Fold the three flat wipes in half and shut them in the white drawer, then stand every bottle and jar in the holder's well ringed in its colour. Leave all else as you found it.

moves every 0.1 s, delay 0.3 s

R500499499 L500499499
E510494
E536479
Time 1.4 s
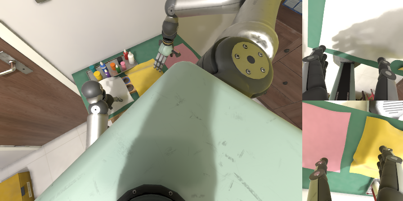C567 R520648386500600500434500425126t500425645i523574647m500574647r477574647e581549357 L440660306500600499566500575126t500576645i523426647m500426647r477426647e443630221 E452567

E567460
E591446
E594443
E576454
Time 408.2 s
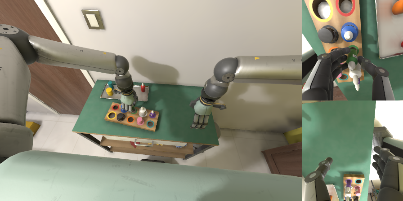C556 R556637321500600499491499400105t500438645i523560647m500560647r477560647e617537294 L468652343500600500542500591023t500520645i523486645m500480647r477485645e405543324 E505556

hold
Lm500506498
Lt500497499
Lm500507498
Lt500496499
L500500499m500508498
L500501499
L500503499
L500504499
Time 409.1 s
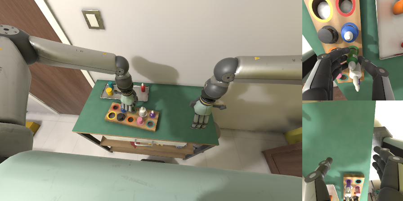C556 R557637321500600499491499400105t500438645i523560647m500560647r477560647e618537294 L467652344501600500542500591024t500521645i523485645m500479647r477484645e405543324 E505556

L500503499
L500501499
L500500499
hold
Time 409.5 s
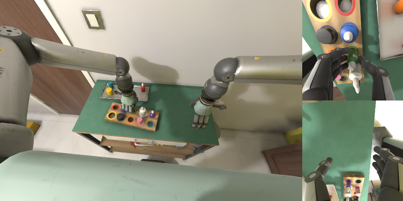C556 R557637321500600499491499400105t500438645i523560647m500560647r477560647e618537294 L468654344500600500542500591023t500521645i523485645m500480647r477484645e406544324 E505556

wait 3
L500501499
L500503499
L500505499
L499506499
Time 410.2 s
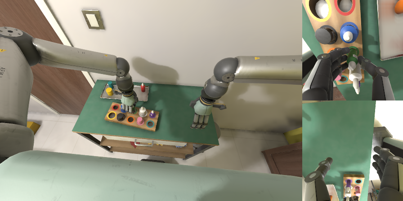C556 R557637321500600499491499400105t500438645i523560647m500560647r477560647e618537294 L468654344501600500542500591023t500521645i523485645m500480647r477484645e406545324 E505556

L499506499
L499506499
L500506499
L500505499
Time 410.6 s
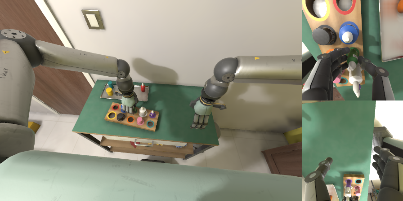C556 R556637321500600499491499400105t500438645i523560647m500560647r477560647e618537294 L468657344501600500542500591023t500521645i523485645m500480647r477484645e406546325 E505556

L500504499
L500503499
hold
hold
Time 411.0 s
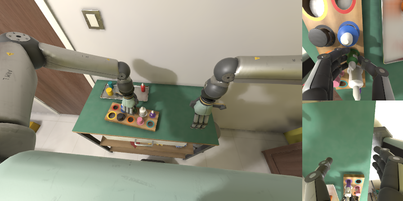C556 R556637321500600499491499400105t500438645i523560647m500560647r477560647e618537294 L468660344500600500542500591023t500521645i523485645m500480647r477484645e407548325 E505556

hold
Lt500498499m500503499
Lt500501500m500501500
Li500499500m500499500r500499500
Lt500501500
Lt500501500i500498500m500499500r500498500
Lt500502500i500498500m500499500r500498500
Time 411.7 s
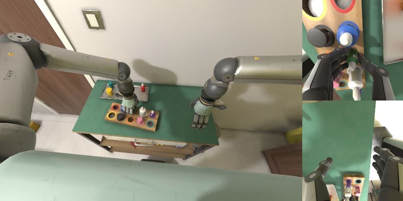C556 R557637321500600499491499400105t500438645i523560647m500560647r477560647e617537294 L468660344500600500542500591025t500522645i523485645m500479647r477484645e407548325 E505556

Lt500505500i500494500m500495500r500495500
Lt500506500i500491501m500494500r500492501
Li500492501
Li500494501m500498500r500495501
Lr500497500
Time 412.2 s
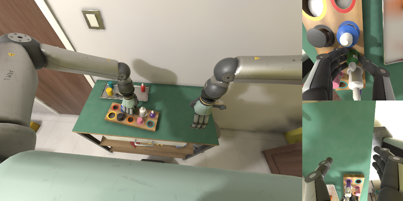C556 R556637321500600499491499400105t500438645i523560647m500560647r477560647e618537294 L468660344500600500542500591029t500524645i523482645m500477647r477481646e407548325 E505556

Lr500498500
hold
hold
L499492499
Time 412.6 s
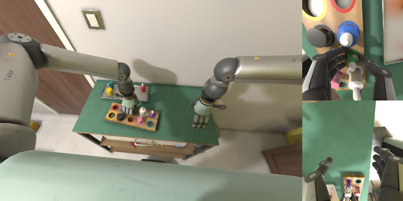C556 R557637321500600499491499400105t500438645i523560647m500560647r477560647e618537294 L468660344500600500542500591038t500529645i523474646m500473647r477473646e407548325 E505556

L499483499
L500477499
L500475499
L500477499e499484498
L500480500i500499500m500499499r500499500
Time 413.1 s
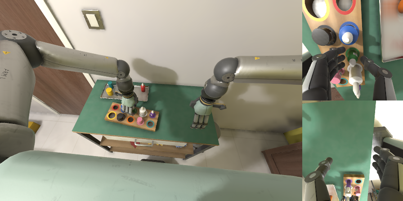C556 R557637321500600499491499400105t500438645i523560647m500560647r477560647e618537294 L468654344501600500542500591038t500529645i523473647m500473647r477473646e405545324 E505556

L502484507500499501500
L504486515500497501500t500501500i500498500
L507489525500494500500m500499500r500499500
L508491535500492500500r500499500
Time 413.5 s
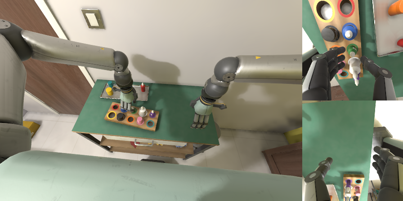C556 R557636321500600499491499400105t500438645i523560647m500560647r477560647e618537294 L468646344500600500542500591038t500529645i523473647m500473647r477473646e405539323 E505556

L509493538500492500500t500502499i500499500m500499500r500499500
L510495537500492500500i500499500r500499500
L510498536501492500500t500502500i500499500m500499500r500499500
L510500536501493500500i500499500m500498500r500498500
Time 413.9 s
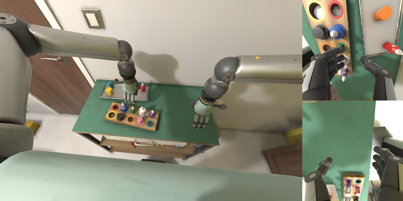C556 R557636321500600499491499400105t500438645i523560647m500560647r477560647e618537294 L472641359500600500532500595040t500530645i523472647m500472646r477472646e412538326 E505556

L511502536501493500500i500499500
L511503536501493500500t500501500i500498500
L511503535500493500500r500499500
L509503532500493500500t500501500m500499500r500499500
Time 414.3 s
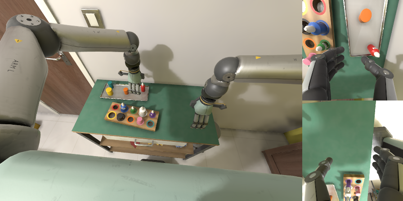C556 R556636321500600499491499400105t500438645i523560647m500560647r477560647e618537294 L476641373500600500522500598043t500532645i523471647m500470646r477471646e421539328 E505556

L507503526501494501500
L505501520501496501500
L502500509501498500500
L500499502
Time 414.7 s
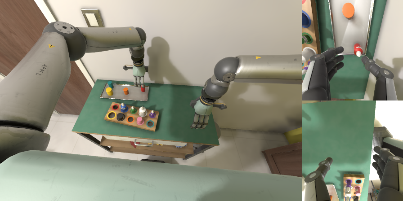C556 R556637320500600499491499400105t500438645i523560647m500560647r477560647e617537293 L481643389500600499510501599045t500532645i523469647m500469646r477469646e440545331 E505556

hold
hold
hold
hold
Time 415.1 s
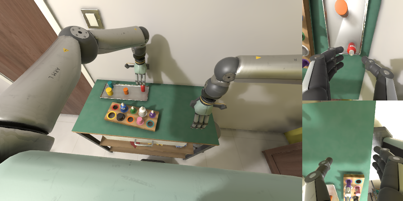C556 R556636320500600499491499400105t500438645i523560647m500560647r477560647e617537293 L482643392500600500509500600046t500532645i523469647m500469646r477469646e444547331 E505556

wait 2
L498499497
hold
L498499498
hold
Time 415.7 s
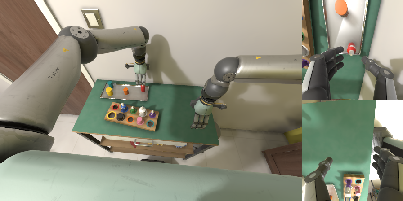C556 R556637320500600499491499400105t500438645i523560647m500560647r477560647e617537293 L482643391500600500509500600046t500532645i523469647m500469646r477469646e444546331 E505556

hold
L499506498
L499512498
L499516497
L499517497
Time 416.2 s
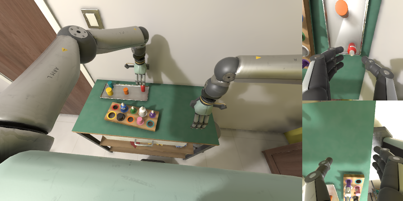C556 R556637320500600499491499400105t500438645i523560647m500560647r477560647e617537293 L482643391500600500509500600046t500532645i523469647m500469646r477469646e444546331 E505556

L499517498
L499515498
L499514498
L499512498
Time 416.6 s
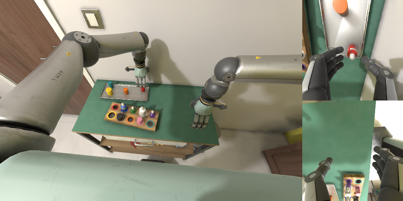C556 R556637320500600499491499400105t500438645i523560647m500560647r477560647e617537293 L482650391500600500509500600046t500532645i523469647m500469646r477469646e445551331 E505556

L499510498
L499507499
L499504499
L499501498
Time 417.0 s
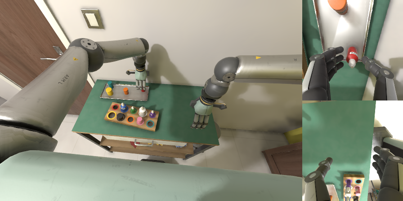C556 R556636320500600499491499400105t500438645i523560647m500560647r477560647e617537293 L482656391500600500509500600046t500532645i523469647m500469646r477469646e446555330 E505556

hold
hold
Lt500498500i500502500m500501500r500502500
Lt500495500i500505500m500505500r500505500
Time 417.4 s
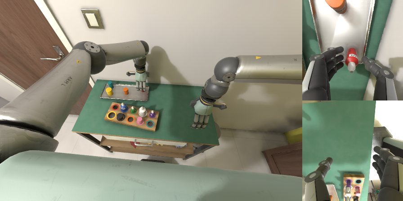C556 R556636320500600499491499400105t500438645i523560647m500560647r477560647e617537293 L482659391500600500509500600046t500532645i523469647m500469646r477469646e447557330 E505556

Lt500491500i500508500m500508500r500508500
Lt500495500m500510500r500505500
Lt500495500i500505500m500504500r500505500
Lt500495500i500505500m500505500r500505500
Lt500497499i500501500m500501500r500501500
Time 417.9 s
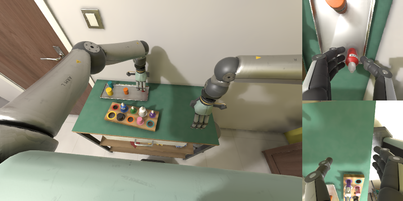C556 R556637320500600499491499400105t500438645i523560647m500560647r477560647e617537293 L482659391500600500509500600033t500526645i523475647m500476646r477475646e447557330 E505556

Lt500494498i500502499m500502499r500501499
Lt500493498i500502499m500503499r500501499
Lt500494498m500504499
Lt500494499i500502500m500506499r500503500
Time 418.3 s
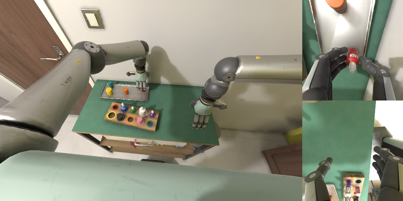C556 R556637320500600499491499400105t500438645i523560647m500560647r477560647e617537293 L482659391500600500509500600029t500523645i523479646m500477647r477478646e447557330 E505556

Li500502500m500507499
Lm500508498
Lt500494499i500502500m500509498r500502500
hold
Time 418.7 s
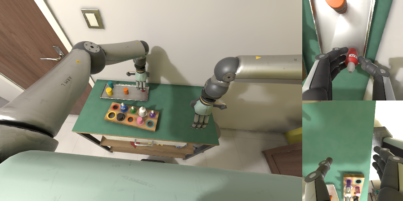C556 R556636320500600499491499400105t500438645i523560647m500560647r477560647e617537293 L482659391500600500509500600027t500521644i523481646m500476647r477480646e447557330 E505556

Lt500494498i500502500m500509498r500502500
Li500501500m500507498r500501500
L499498498t500496499m500507499
L499494498t500497499i500499500r500499500
L499490498t500498499m500506498r500498500
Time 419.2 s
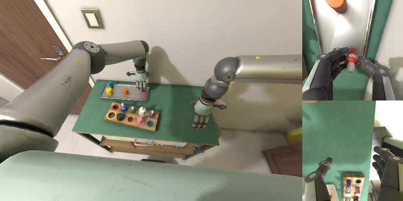C556 R556637320500600499491499400105t500438645i523560647m500560647r477560647e617537293 L482658391500600500509500600027t500521645i523483646m500477647r477483646e447557330 E505556

L499486498i500498500m500506498
L499484498t500498500
L498484499t500497499m500507498
L498485498t500494499i500501500m500508498r500501500e501489499
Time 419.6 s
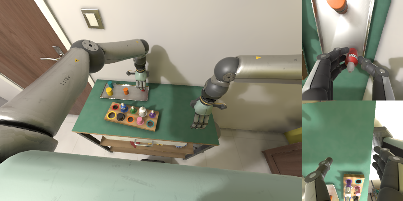C556 R556637320500600499491499400105t500438645i523560647m500560647r477560647e617537293 L482656391500600500509500600027t500522645i523483646m500477647r477482646e446554330 E505556

L496486495t500493498i500502500m500508498r500502500
L492486491
L485487485t500494498m500507498r500501500
L480487481t500496499i500499500
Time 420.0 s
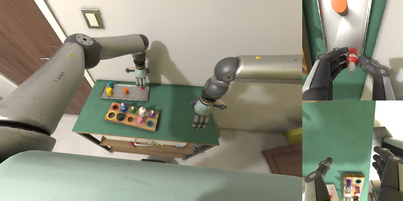C556 R556637320500600499491499400105t500438645i523560647m500560647r477560647e617537293 L482650391500600500509500600027t500522645i523482646m500477647r477481646e445550331 E505556

L475488478t500497499m500506498r500499500
L473490476
L473492476t500498500m500506499
L474495477t500497499m500507498r500499500
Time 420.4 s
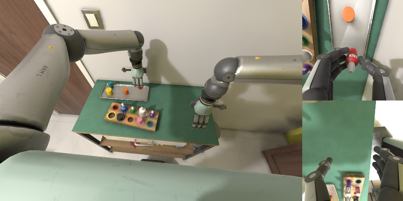C556 R556637320500600499491499400105t500438645i523560647m500560647r477560647e617537293 L475645385500600500509500600027t500521645i523483646m500477647r477483646e428543330 E505556

L473497481
L472499483t500496499
L470500483
L469500484
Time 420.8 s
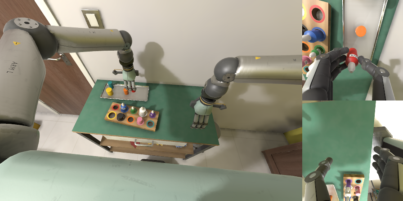C556 R557637321500600499491499400105t500438645i523560647m500560647r477560647e618537294 L463642376500600500509500600027t500522645i523482646m500477647r477482646e412540326 E505556

L469500484r500501500
L472500483t500495498
L476501481
L480502479
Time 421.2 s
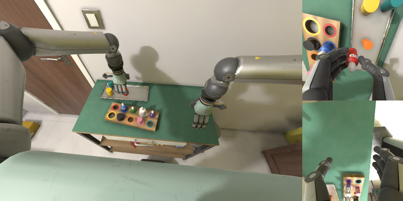C556 R557637321500600499491499400105t500438645i523560647m500560647r477560647e618537294 L452642370500600500509500600027t500522645i523482646m500477647r477482646e402540322 E505556

L484503475e480500487
L488505471t500495499i500501500m500508498e481501487
L491507473500500499500e484503488
L494508477t500494499
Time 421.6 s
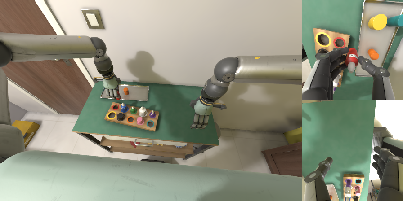C556 R557637321500600499491499400105t500438645i523560647m500560647r477560647e618537294 L440643361500600500509500600027t500522645i523482646m500477647r477482646e389540314 E505556

L497508487
L499509495t500495499m500507499
L499508499t500496499i500499500m500506499
L500506500t500498499r500499500
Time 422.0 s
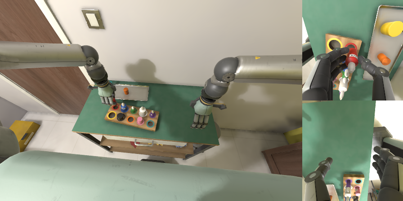C556 R557637321500600499491499400105t500438645i523560647m500560647r477560647e618537294 L436646351500600500509500600027t500522645i523483646m500477647r477482646e383541310 E505556

Lm500506498
Li500499501m500505499r500498501
hold
Lt500496499m500507498r500499500
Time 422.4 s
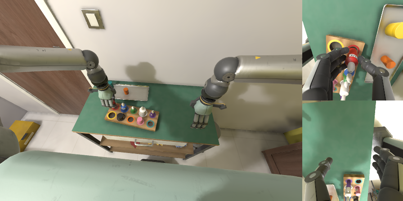C556 R557637321500600499491499400105t500438645i523560647m500560647r477560647e618537294 L436650350500600500509500600027t500522645i523482646m500477647r477482646e383543310 E505556

Lr500501500
Li500501499m500506498
Lt500497499
Lm500505499
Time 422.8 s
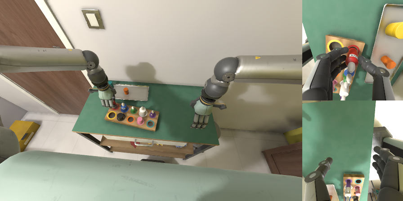C556 R557637321500600499491499400105t500438645i523560647m500560647r477560647e618537294 L436650350500600500509500600027t500522645i523481647m500477647r477481646e383543311 E505556

Li500499500
Lm500506498
L501499499m500507498
Lt500496499
Li500501500
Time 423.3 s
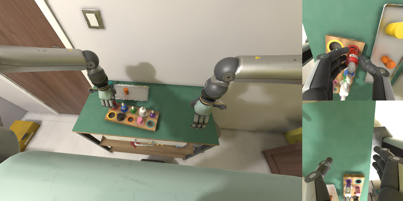C556 R557637321500600499491499400105t500438645i523560647m500560647r477560647e618537294 L436650350500600500509500600027t500522645i523482646m500477647r477482646e383543310 E505556

Lt500495499
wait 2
L501501499
L501502499t500497499i500499500m500505499
L500503499
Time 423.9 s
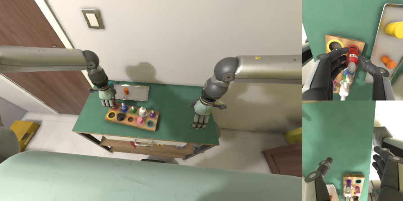C556 R557637321500600499491499400105t500438645i523560647m500560647r477560647e618537294 L436650350500600500509500600027t500522645i523483646m500477647r477482646e383543311 E505556

L500503499r500499500
L500503499
L500502499
Lm500506498
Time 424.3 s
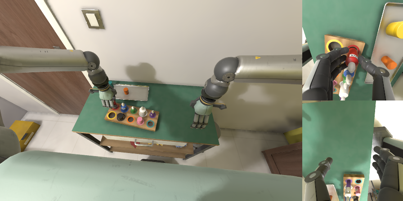C556 R557637321500600499491499400105t500438645i523560647m500560647r477560647e618537294 L436652351500600500509500600027t500522645i523482646m500477647r477482646e384544311 E505556

Lm500507498
Lr500501500
Lt500496499
Li500501500
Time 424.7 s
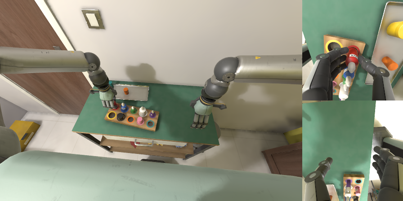C556 R557637321500600499491499400105t500438645i523560647m500560647r477560647e618537294 L436652351500600500509500600027t500522645i523482646m500477647r477481646e384544311 E505556

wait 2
L501499500m500506499
Li500499500m500505499
L500500499
L500501499r500499500
L500503499t500497500
L500505499t500497499
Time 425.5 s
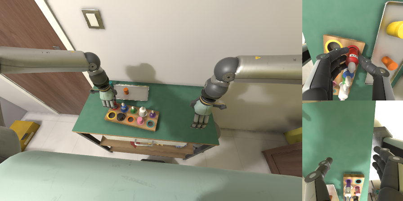C556 R557637321500600499491499400105t500438645i523560647m500560647r477560647e618537294 L436652351500600500509500600027t500522645i523482646m500477647r477482646e384544311 E505556

L500506499
L500506499
L500506499
L500505499m500506498
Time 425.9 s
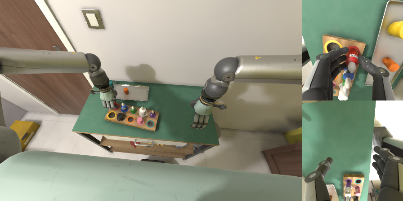C556 R557637321500600499491499400105t500438645i523560647m500560647r477560647e618537294 L436655351500600500509500600027t500523645i523482646m500477647r477481646e384545312 E505556

L500504499t500496499r500501500
L500503499
Li500501500
hold
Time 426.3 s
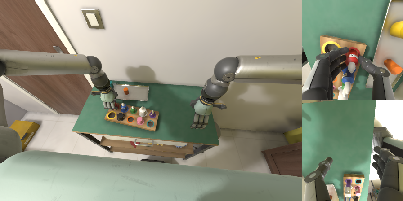C556 R557637321500600499491499400105t500438645i523560647m500560647r477560647e618537294 L436657351500600500509500600027t500523645i523482646m500477647r477481646e385546312 E505556

hold
Lt500498499m500503499
Lt500501500i500499500m500501500
Lm500499500r500499500
Lt500501500i500498500
Lt500501500i500498500m500499500r500498500
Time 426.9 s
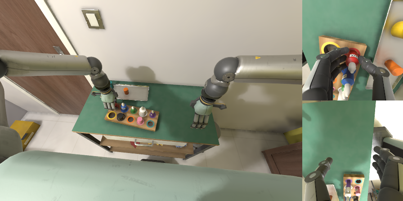C556 R557637321500600499491499400105t500438645i523560647m500560647r477560647e618537294 L436658351500600500509500600028t500523645i523482646m500477647r477482646e385547312 E505556

Lt500501500i500497500m500498500r500498500
Lt500505500i500494500m500495500r500494500
Lt500507500i500492500m500494500r500491500
Lt500506500
Lt500503500i500495501m500498500
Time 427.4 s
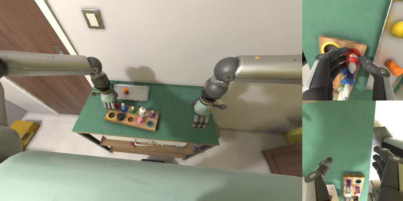C556 R557637321500600499491499400105t500438645i523560647m500560647r477560647e618537294 L436658351500600500509500600031t500525645i523479646m500475647r477480646e385547312 E505556

hold
hold
hold
hold
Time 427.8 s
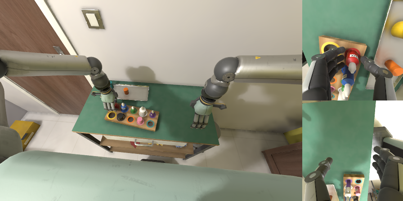C556 R557637321500600499491499400105t500438645i523560647m500560647r477560647e618537294 L436658351500600500509500600042t500530645i523472646m500471647r477472646e385547312 E505556

L500491499
L500483499
L500477499
L501476499
L500478499
L500483499t500501500i500499500r500499500e500489499
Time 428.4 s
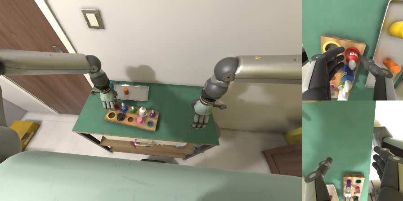C556 R557637321500600499491499400105t500438645i523560647m500560647r477560647e618537294 L436654351500600500509500600042t500530645i523471647m500471647r477471646e384544311 E505556

L498488504500502500500m500499500
L495492510500505500500
L491495516500508501500t500502500i500498500m500498500r500498500
L488496522500511501500i500499500m500499500r500499500
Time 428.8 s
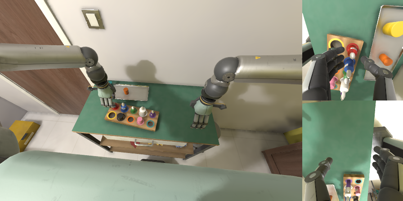C556 R557637321500600499491499400105t500438645i523560647m500560647r477560647e618537294 L436646351500600500509500600042t500530645i523471647m500471647r477471646e383541310 E505556

L486497525500513500500t500503500i500497500m500498500r500497500
L486498527501513500500t500501500i500499500m500499500r500499500
L486500528501513500500t500503500i500497500m500497500r500497500
L485503530501514500500t500501500i500499500m500499500r500499500
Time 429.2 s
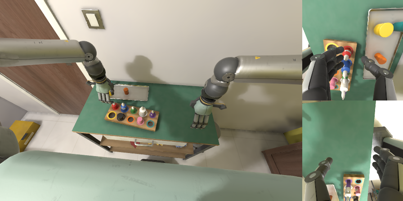C556 R557637321500600499491499400105t500438645i523560647m500560647r477560647e618537294 L432643359500600500523500597045t500532645i523470647m500469647r477470646e385539311 E505556

L484506531501514500500t500504500i500496500m500497500r500496500
L484508531501514501500t500501500i500499500m500499500r500499500e517510513
L486507526501513501500t500504500i500496500m500496500r500496500e519510513
L490506520500510500500e516509511
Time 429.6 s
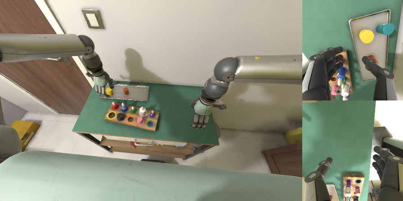C556 R557637321500600499491499400105t500438645i523560647m500560647r477560647e618537294 L425644373500600500543500591049t500534645i523468647m500467647r477468646e390540315 E505556

L495502511501505500500
hold
hold
hold
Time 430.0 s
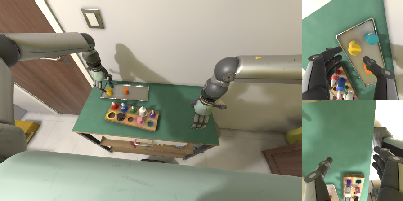C556 R557637321500600499491499400105t500438645i523560647m500560647r477560647e618537293 L420648383501600500557500582055t500537645i523464647m500464647r477464646e396543319 E505556

L500499499500500500500
L500499499
hold
hold
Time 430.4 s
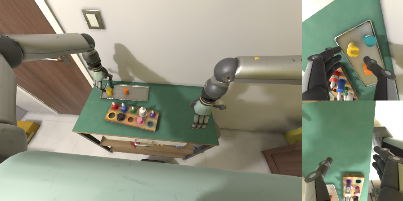C556 R557637321500600499491499400105t500438645i523560647m500560647r477560647e618537294 L420648383500600500557499582056t500538645i523464647m500464647r477464646e395543319 E505556

L500503499
L501508500
L501511501
L501512501
